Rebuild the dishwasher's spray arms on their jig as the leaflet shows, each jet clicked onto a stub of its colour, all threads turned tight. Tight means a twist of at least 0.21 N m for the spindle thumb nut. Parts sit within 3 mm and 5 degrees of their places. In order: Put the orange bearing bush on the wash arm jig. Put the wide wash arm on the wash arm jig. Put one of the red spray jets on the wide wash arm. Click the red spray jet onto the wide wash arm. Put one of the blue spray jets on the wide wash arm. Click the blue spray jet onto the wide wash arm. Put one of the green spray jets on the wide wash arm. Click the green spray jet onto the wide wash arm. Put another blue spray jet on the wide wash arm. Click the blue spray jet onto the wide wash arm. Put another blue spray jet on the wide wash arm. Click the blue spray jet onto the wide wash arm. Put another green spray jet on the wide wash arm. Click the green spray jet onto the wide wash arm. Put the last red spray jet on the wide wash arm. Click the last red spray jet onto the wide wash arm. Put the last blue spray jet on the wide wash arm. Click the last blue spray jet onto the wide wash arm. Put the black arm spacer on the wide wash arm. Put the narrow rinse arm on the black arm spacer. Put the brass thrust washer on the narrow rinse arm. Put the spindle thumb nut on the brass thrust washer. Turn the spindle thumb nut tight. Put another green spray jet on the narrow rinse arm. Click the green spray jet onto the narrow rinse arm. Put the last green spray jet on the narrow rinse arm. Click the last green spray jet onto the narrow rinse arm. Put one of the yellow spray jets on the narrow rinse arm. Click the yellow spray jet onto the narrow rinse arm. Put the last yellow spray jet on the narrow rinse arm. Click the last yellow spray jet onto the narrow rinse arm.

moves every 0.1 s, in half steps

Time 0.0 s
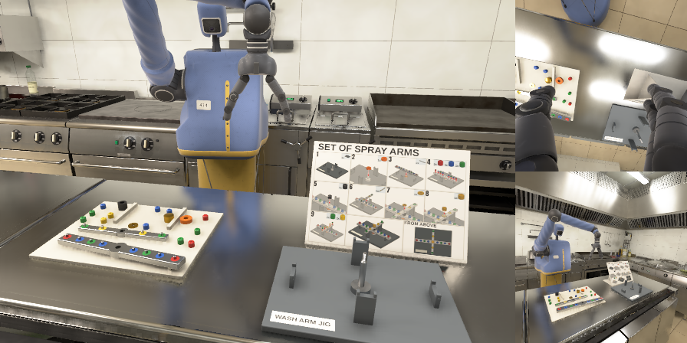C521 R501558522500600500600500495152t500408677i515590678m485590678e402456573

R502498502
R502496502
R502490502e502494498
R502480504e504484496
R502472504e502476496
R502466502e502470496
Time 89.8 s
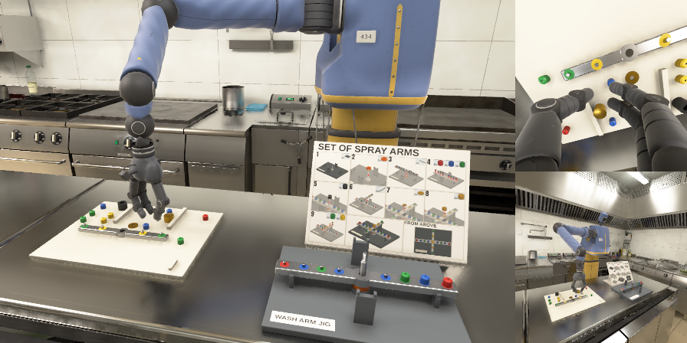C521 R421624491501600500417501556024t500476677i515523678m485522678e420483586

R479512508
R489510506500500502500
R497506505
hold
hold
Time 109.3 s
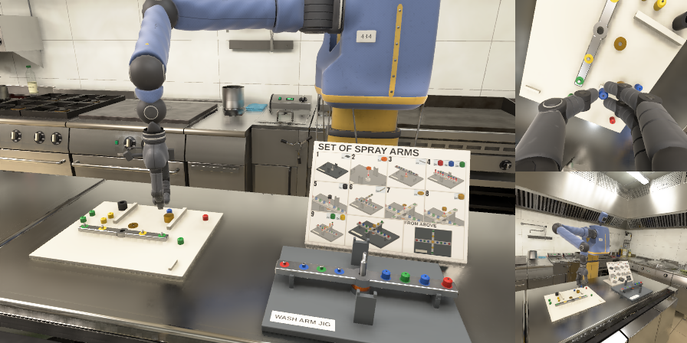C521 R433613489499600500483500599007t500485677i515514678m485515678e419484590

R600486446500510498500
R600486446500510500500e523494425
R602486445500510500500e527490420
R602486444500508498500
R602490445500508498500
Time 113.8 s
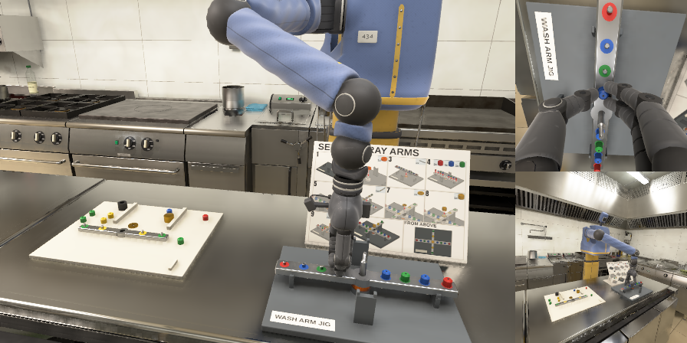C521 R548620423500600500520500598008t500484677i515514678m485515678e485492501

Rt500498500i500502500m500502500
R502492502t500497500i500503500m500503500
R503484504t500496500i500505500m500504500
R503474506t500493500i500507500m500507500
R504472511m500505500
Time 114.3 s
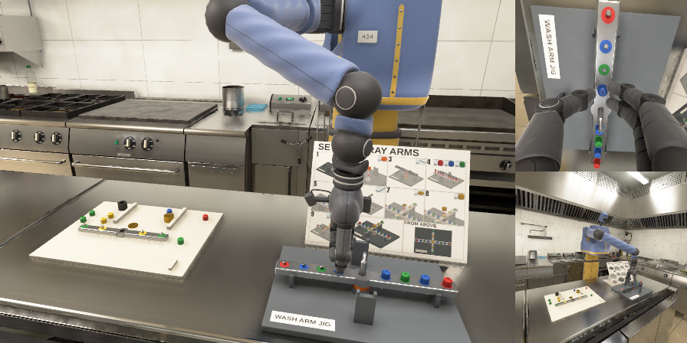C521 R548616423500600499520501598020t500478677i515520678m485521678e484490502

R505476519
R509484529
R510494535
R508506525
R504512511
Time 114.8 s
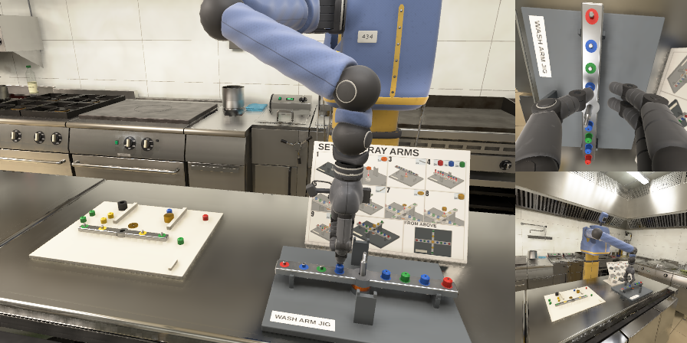C521 R550615430500600499520501598024t500476677i515522678m485523678e481489504

R502514502e509504494
R502512500e511504492
R502514502e511514492
R502518502
hold
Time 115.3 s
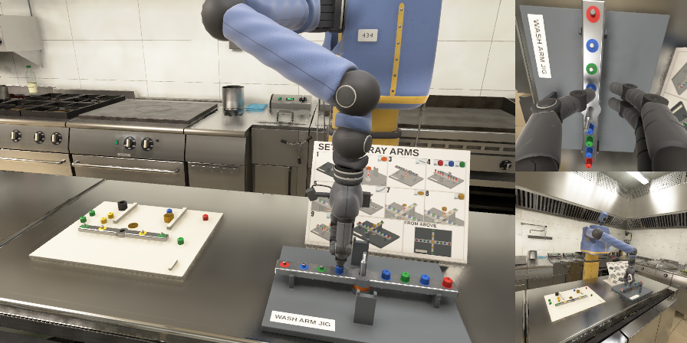C521 R550617429500600498521502598021t500479675i515522678m485523678e482489503

hold
Rt500496502
Rt500495502
Rt500494503
R503502506t500493503
R501490506
R490480510t500493503
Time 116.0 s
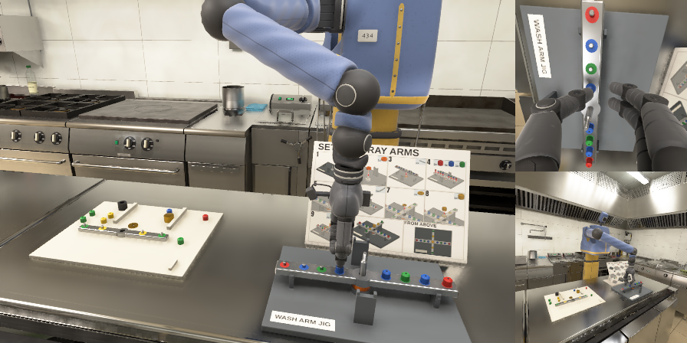C521 R549616429500600499520501598026t500474677i515522678m485523678e481489503

R474472515t500497501
R448474525t500502499
R425484534t500503499
R408498541502500500500t500503499
R404506541e438500550
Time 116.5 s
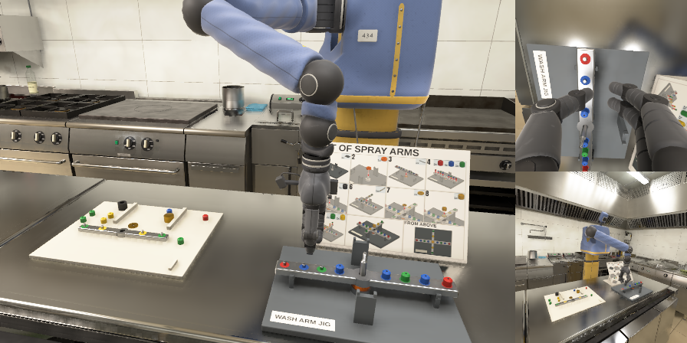C521 R531613437500600500520500598025t500475677i515522678m485523678e468486513

R402512542e438498553
R402510542
R402508542
R401506540
R400510542
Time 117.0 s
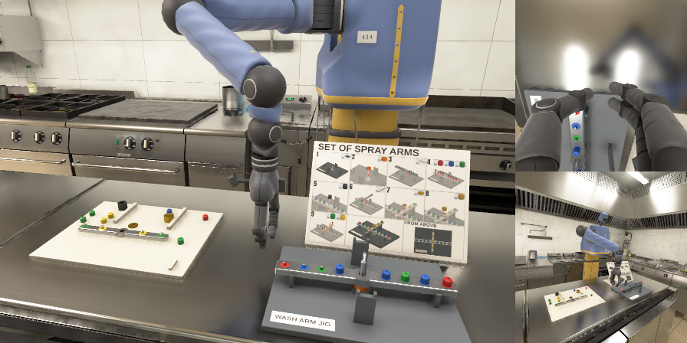C521 R506616446500600500520500598024t500476677i515522678m485523678e451486529

R400510542e452498559
R402510542
R402508542
R402510544
R402510542
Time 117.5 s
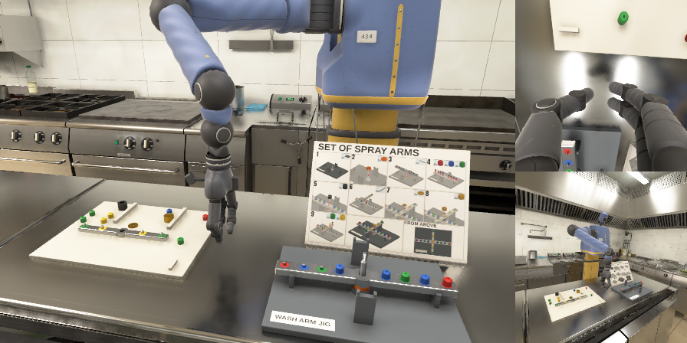C521 R476620458500600500520500598024t500476677i515522678m485523678e438486546

R402510542e467504555
R402510542e470502550
R409510538e473506545
R423512534e480510536
R444512526e488506526
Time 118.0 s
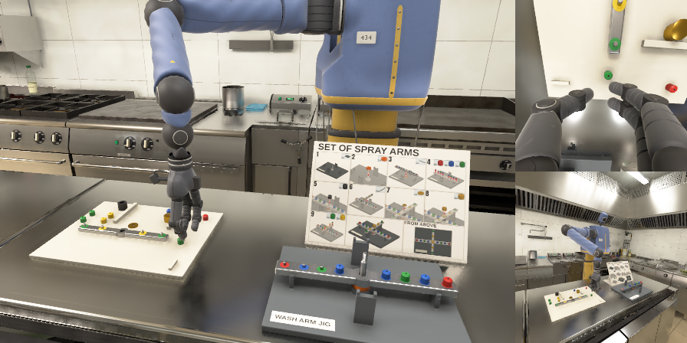C521 R453624467500600500520500598024t500476677i515522678m485523678e430486561

R464510516
R480512512
R489508506
R496506503
R500500502
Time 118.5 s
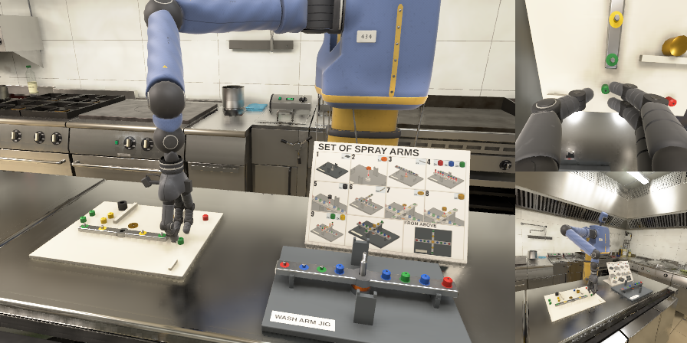C521 R447627470500600500520500598024t500476677i515522678m485523678e429487563

hold
hold
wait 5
R503504506
R506512511
R506518509
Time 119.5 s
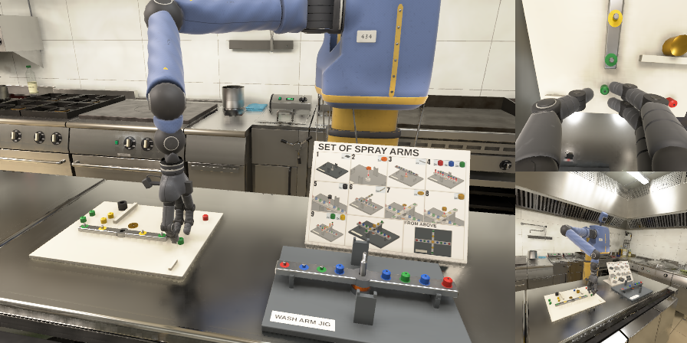C521 R447629471500600500520500598024t500476677i515522678m485523678e428488564

R503518506
R502516502
R502510502
R502504502
hold
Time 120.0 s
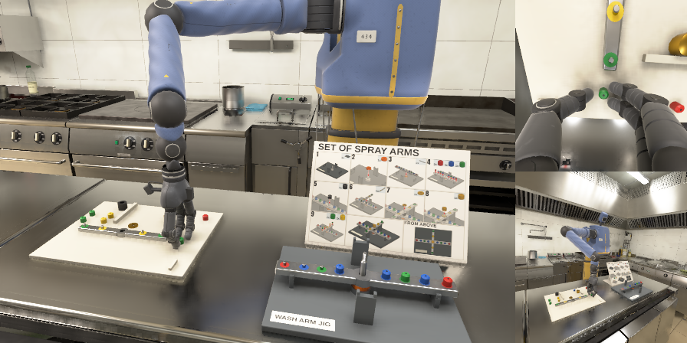C521 R447633471500600500520500598024t500476677i515522678m485523678e429490563

hold
hold
Rt500506500i500494500m500495500
hold
Rt500506500i500494500m500495500
Rt500506500i500494500m500495500
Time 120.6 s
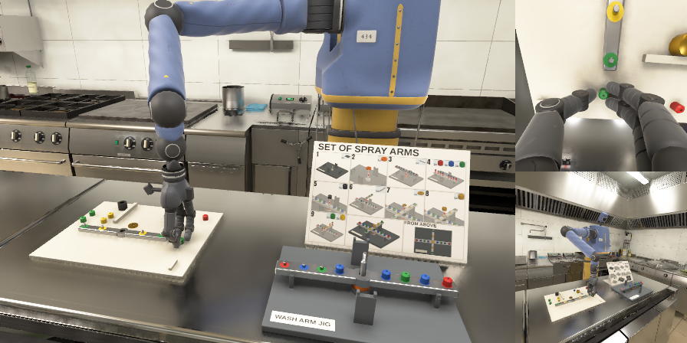C521 R447633471500600500520500598015t500481677i515517678m485519678e429490563

Rt500505500m500495500
Rt500502499i500498499m500499499
Rt500502499i500498499m500499499
hold
Rt500503499i500498499m500498500
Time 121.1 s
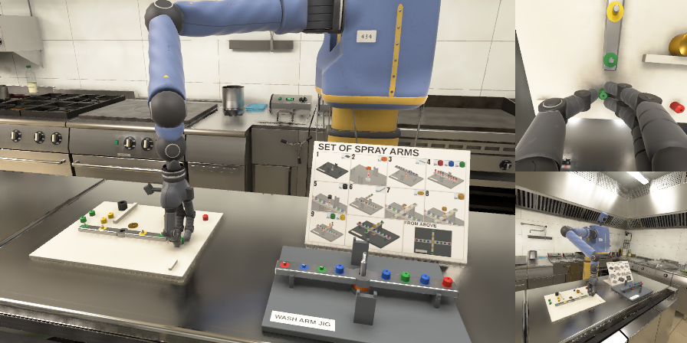C521 R447633471500600500520500598008t500484677i515514678m485516678e429490563

hold
hold
R506486501
R512476498
R525466490
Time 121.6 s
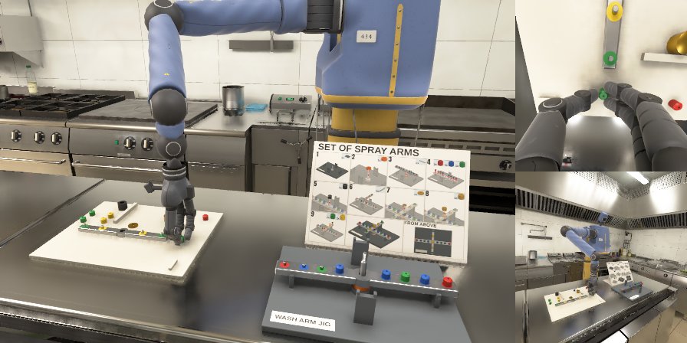C521 R448631471500600500520500598007t500485677i515514678m485515678e429489563

R541460481
R564456469
R581456461
R592458455
R596460455e536484437
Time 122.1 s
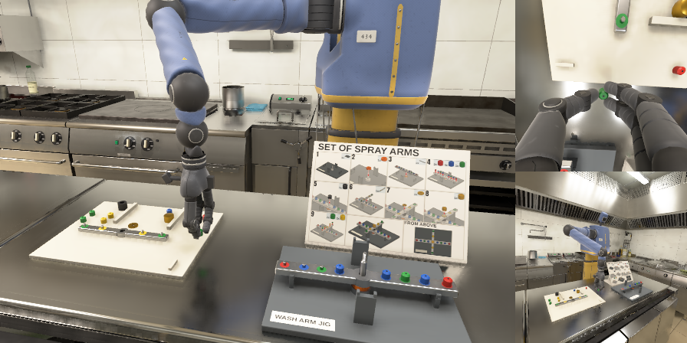C521 R465621462500600500520500598007t500485677i515514678m485515678e433486554

R598464454e541484432
R597466452e543490432
R599470452
R600474454
R599478452
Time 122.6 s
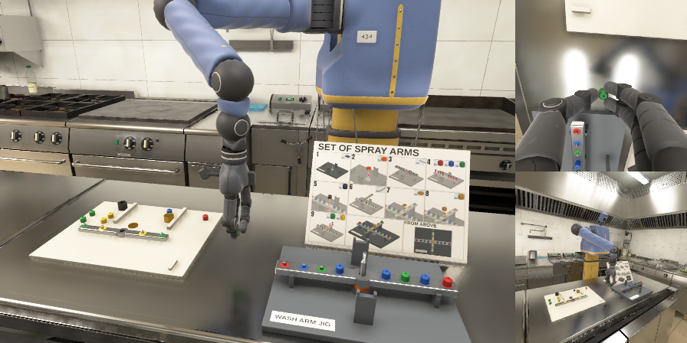C521 R491613449500600500520500598007t500485677i515514678m485515678e445483537

R601482452
R601488452e561502428
R603492451e566502427
R603496451
R602500454
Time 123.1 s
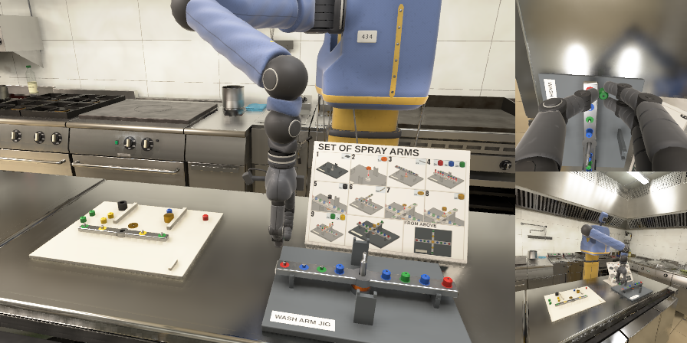C521 R518611435500600500520500598007t500485677i515514678m485515678e462483518

R592504457
R581506461
R562508471
R542510483
R525510492
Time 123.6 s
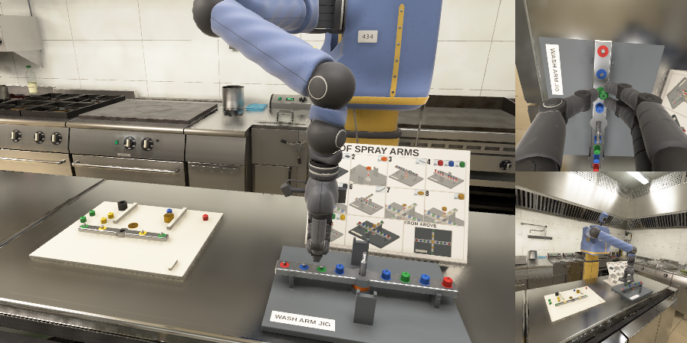C521 R537613426500600501520499598007t500485677i515514678m485515678e476487507

R515510495
R508506499
hold
Ri500498500m500497499
hold
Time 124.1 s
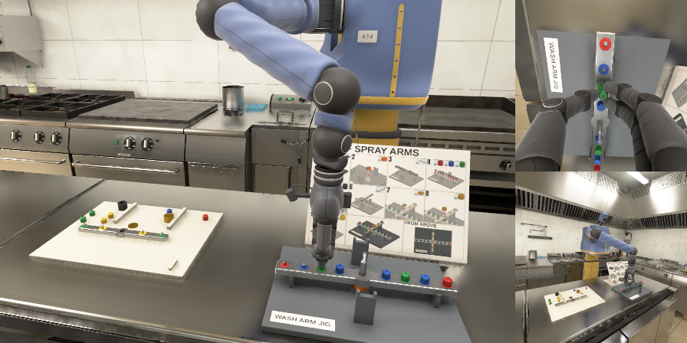C521 R539615425500600500520500598007t500485677i515514678m485515678e478488506

hold
R502496502
hold
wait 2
R502504502
R502510502
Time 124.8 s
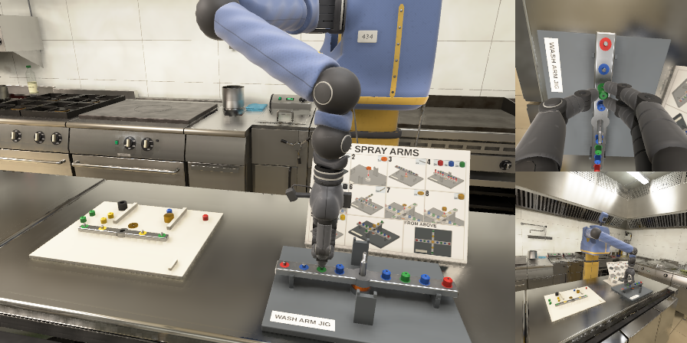C521 R539616425500600500520500598007t500485677i515513678m485515678e478489506

R502514502e509508494
R502512502
R502510502
R502510502
hold
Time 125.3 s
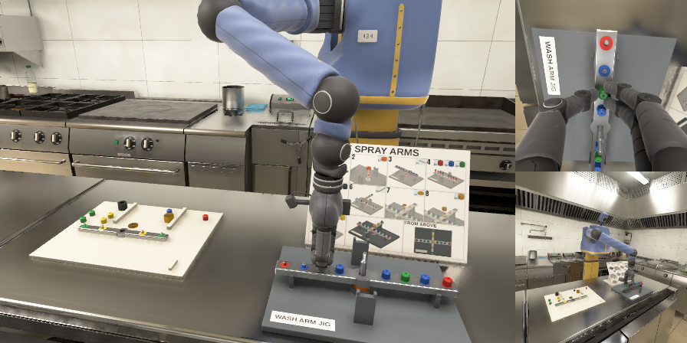C521 R538620425500600500520500598007t500485677i515513678m485515678e479490505

hold
hold
Rt500501500i500499500m500499500
R502496502t500499500i500499500m500499500
R502494502t500498500i500502500m500502500
R502492502t500497500i500503500m500503500
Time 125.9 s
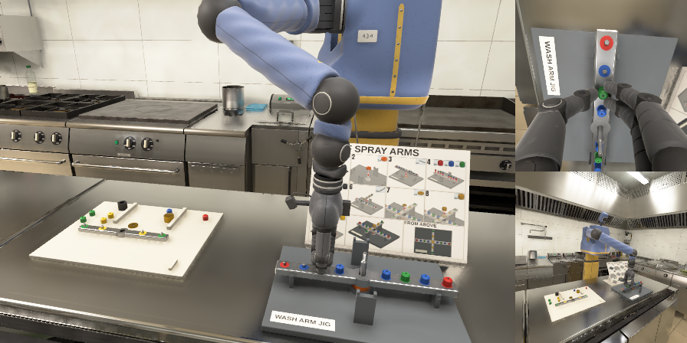C521 R538620425500600500520500598009t500483677i515514679m485515678e479490505

R503482504t500496500i500505500m500505500
R503472506t500494500i500508500m500507500
R504470511t500495500m500505500
R507476519
R509486529
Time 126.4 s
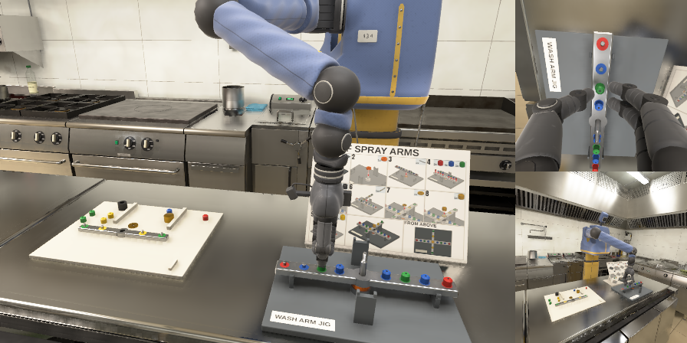C521 R539614427500600500520500598023t500477677i515522679m485522678e477487506

R510496535
R506506525
R504512511
R503514504
R502512500
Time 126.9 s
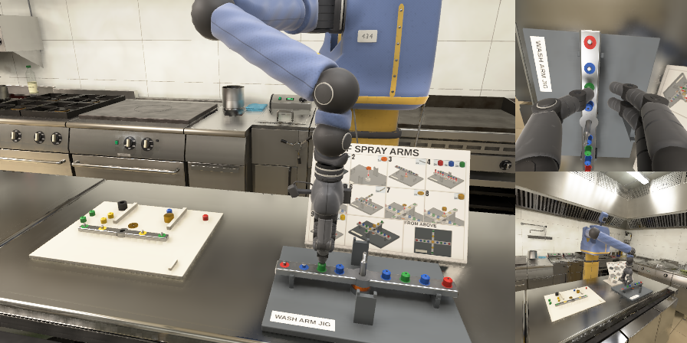C521 R540616432500600500520500598024t500477677i515523679m485523678e475489508

R502512500
R502516502i500500499
R503516504t500497501
hold
Rt500495502
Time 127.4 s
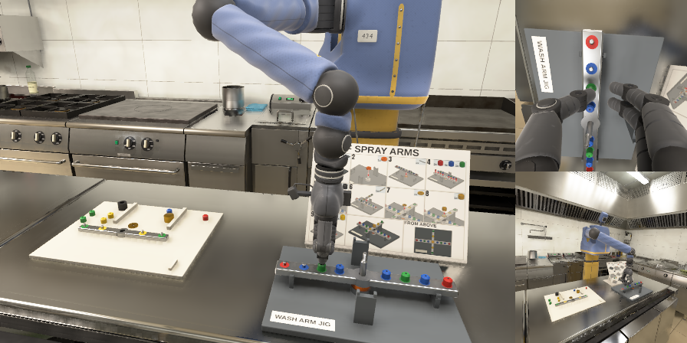C521 R540617431500600499521501598021t500479675i515523678m485523678e475489508

hold
R503510506t500494503
R503502506t500493503
R501490506t500493503
R492478512t500493503
R479470522t500497501
R461474541t500502499
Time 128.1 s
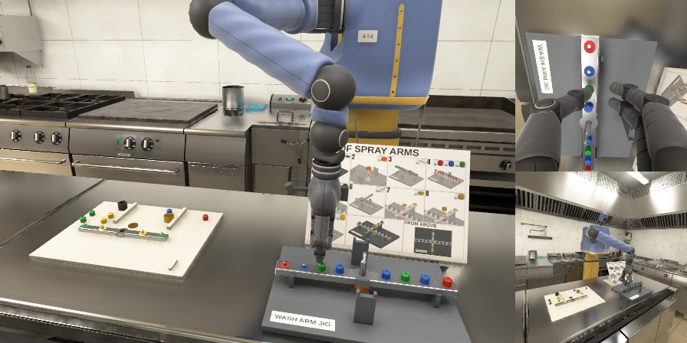C521 R538614433500600500520500598028t500472678i515523678m485523678e472487510

R443486559t500504499e443486545
R429498571t500503499
R426506574
R424508574
R424510574
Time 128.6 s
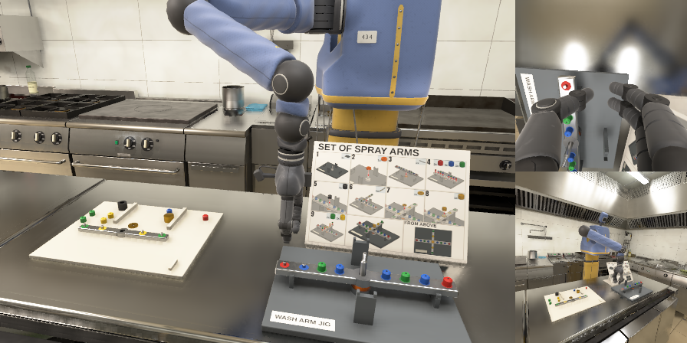C521 R519614451500600500520500598024t500476677i515523678m485523678e454485526

R424510574e438502572
R424510574e440502575
R424508574e442504577
R424510576e445506581
R424510574500498500500e448500584
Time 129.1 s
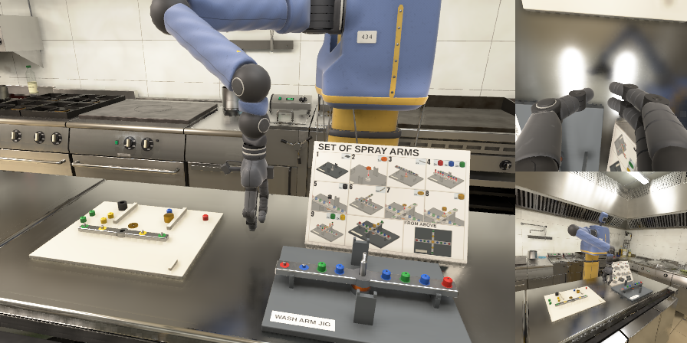C521 R498617470500600500520500598024t500476677i515523678m485523678e437485548

R422510575
R424510574
R424512576
R424510576
R425510572
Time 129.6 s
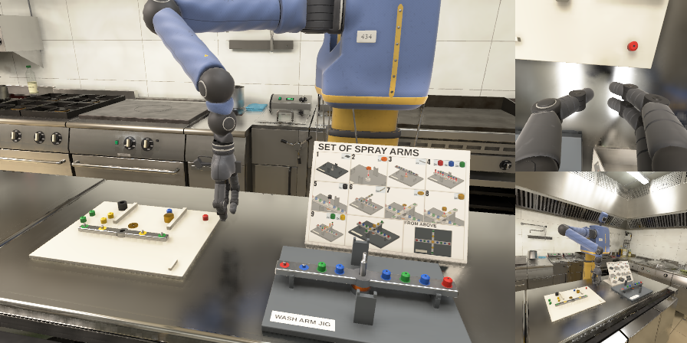C521 R476621490500600499520501598024t500476677i515523678m485523678e425486573

R433512567e475502576
R441512559
R457512542
R473512529
R485512517
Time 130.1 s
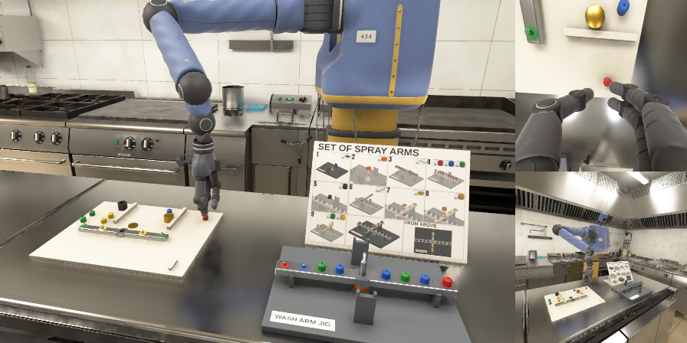C521 R462625504500600500520500598024t500476677i515523678m485523678e419487589

R492510512
R497506507
hold
hold
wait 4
R502496502
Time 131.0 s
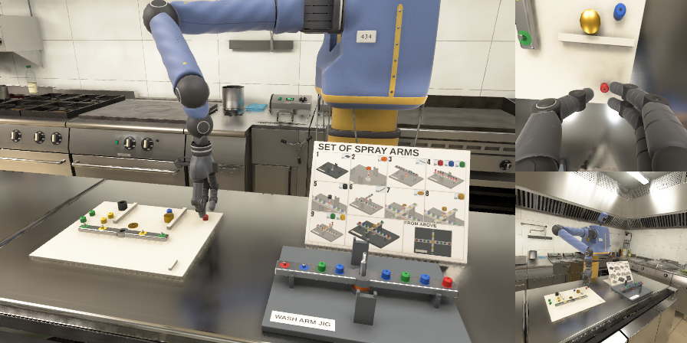C521 R460627505500600500520500598024t500476677i515523678m485523678e419488591

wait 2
R501504504
R499512508
R501518508
R503520504
R502516502
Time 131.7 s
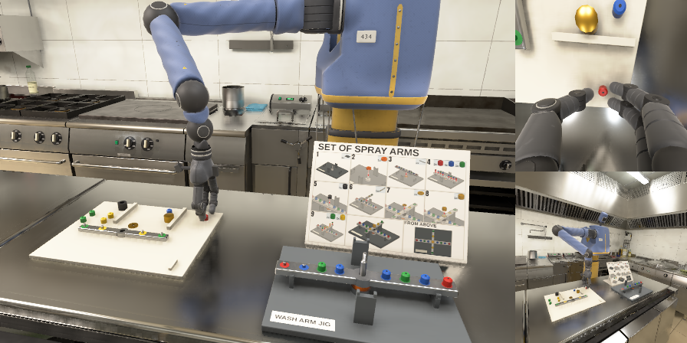C521 R460631506500600500520500598024t500476677i515523678m485523678e419489590

R502510502
R502504502
hold
hold
hold
Rt500506500i500496501m500494500
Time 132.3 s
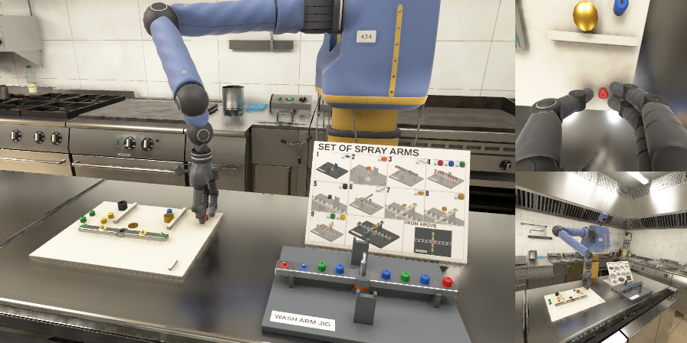C521 R460633506500600500520500598024t500476677i515523678m485523678e419490590

hold
Rt500506500i500495500m500494500
Rt500506500i500494500m500494500
Ri500494500m500495500
Rt500501500i500499500m500499500
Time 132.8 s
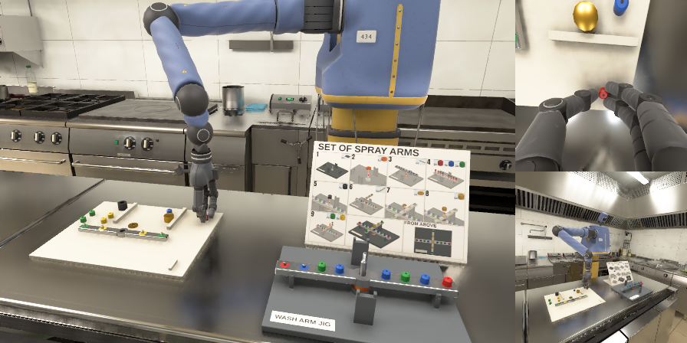C521 R460633506500600500520500598008t500484677i515515679m485514679e419490590

Rt500502499i500499499m500498499
hold
Rt500504499i500497499m500497499
hold
hold
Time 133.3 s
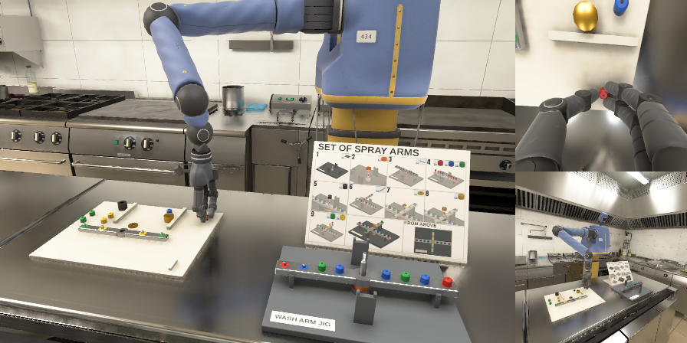C521 R460633506500600500520500598007t500485677i515515678m485514678e419490590

R504488499
R507480495
R517472483
R529470469e510486462
R542468448e516486440
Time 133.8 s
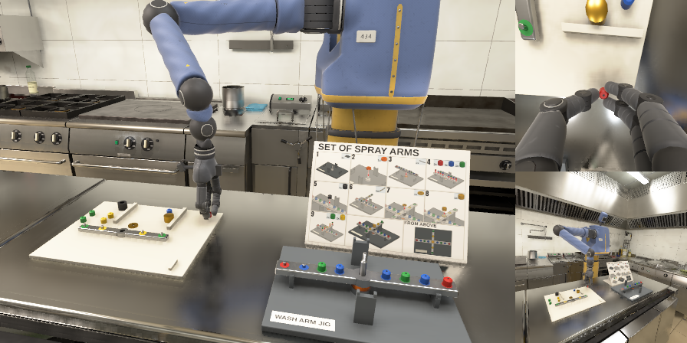C521 R464627500500600499520500598007t500485677i515515678m485514678e420488586

R551470432
R560474425
R565476420
R565480420
R565480420
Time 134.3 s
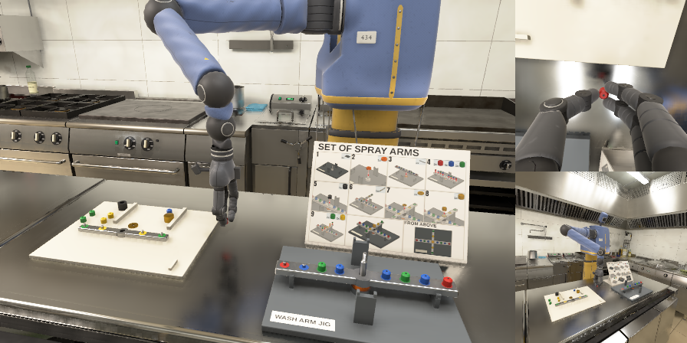C521 R480622479500600500520500598007t500485677i515515678m485514678e428487564

R565478419
R565478418e549496410
R565480418e552496414
R565478418e554494415
R565480420
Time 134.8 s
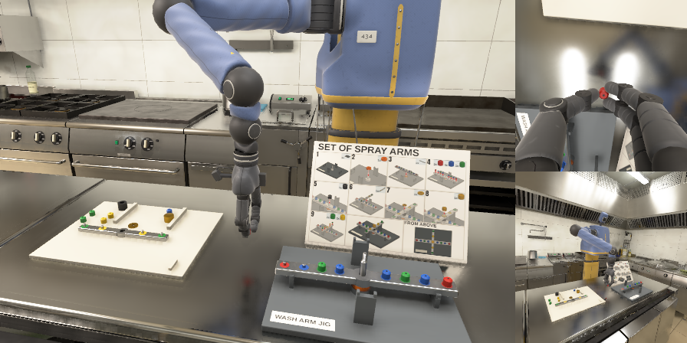C521 R497617457500600500519500598007t500485677i515515678m485514678e441485541

R565478420
R565480421
R563480422
R558484427
R550488438
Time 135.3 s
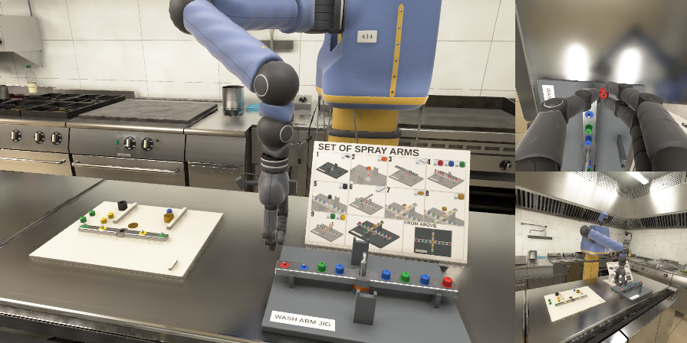C521 R511613437500600500520500598007t500485677i515515678m485514678e458485522

R537494457
R525500471
R517504483
R510506490
R508504497
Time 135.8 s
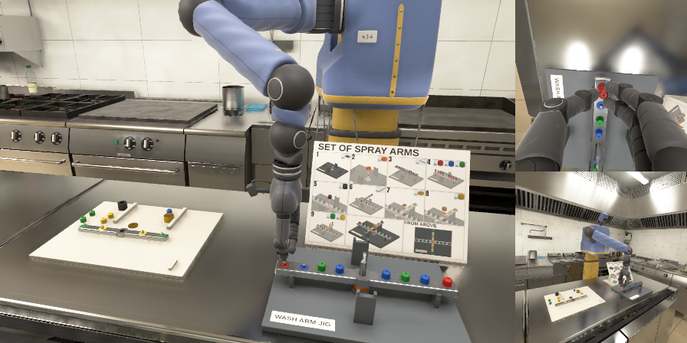C521 R518614429500600500520500598007t500485677i515515678m485514678e465486515

hold
hold
hold
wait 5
R502504500
R500512500
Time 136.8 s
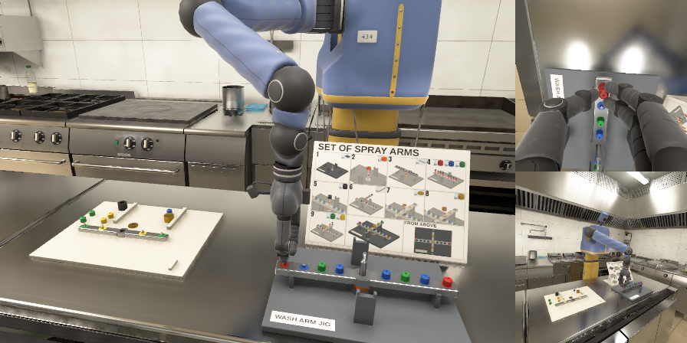C521 R518616429500600500519500598007t500485677i515515678m485514678e466487515

R500514500
R502512502
R502510502e507506495
R502510502
R502504502
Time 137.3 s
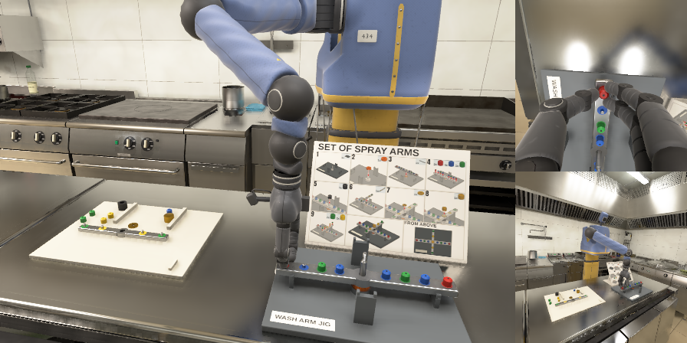C521 R518620428500600500519500598007t500485677i515515678m485514678e467489514

hold
hold
Rt500502499i500499500
R502494502t500501500m500499500
Rt500499500i500501500m500501500
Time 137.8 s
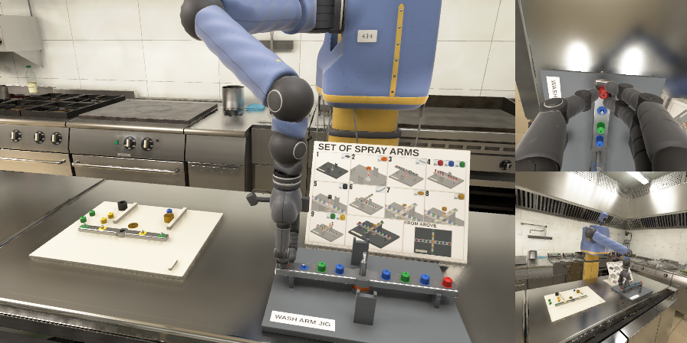C521 R518619428500600500520500598007t500485677i515516678m485514679e467489514

R502492502t500498500i500502500m500502500
R503484504t500496500i500504500m500504500
R503474506t500495500i500505500m500505500
R504472511t500493500i500506500m500507500
R505476519i500504500
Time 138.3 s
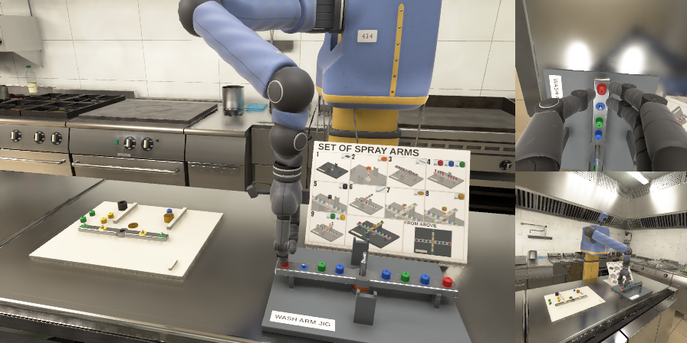C521 R518615430500600500520500598021t500478677i515522678m485521678e465487515

R508486531m500503500
R509496537
R507506527
R504512513
R505514503
